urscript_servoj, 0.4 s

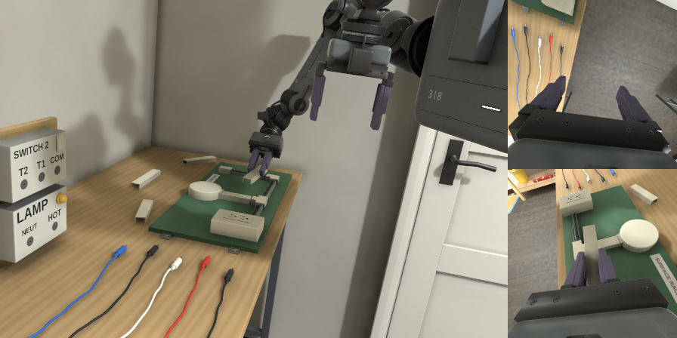R joints 18 106 -88 102 22 43 -125, 268 -502 80, 49 64 -59, 79 -61 0, 25. L joints 128 11 -97 120 -69 31 -91, 319 -21 334, 1 -3 -100, -91 42 -2, 94. Torso joints 576. Base. Camera 731 614 451, -36 -89 -29, -93 34 12
servoj([0.3076, 1.8490, -1.5400, 1.7837, 0.3809, 0.7491, -2.1854]) # right
rq_move(187) # right
servoj([2.2300, 0.1889, -1.6876, 2.0897, -1.2070, 0.5424, -1.5968]) # left
rq_move(0) # left
set_torso([0.576])
set_base([0.000, 0.000, 0.0000])

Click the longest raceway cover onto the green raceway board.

servoj([0.2564, 1.7876, -1.6381, 1.6640, 0.4808, 0.8640, -2.2647]) # right
rq_move(208) # right
servoj([2.2303, 0.1880, -1.6881, 2.0888, -1.2073, 0.5423, -1.5974]) # left
set_base([0.000, 0.000, -0.0003])
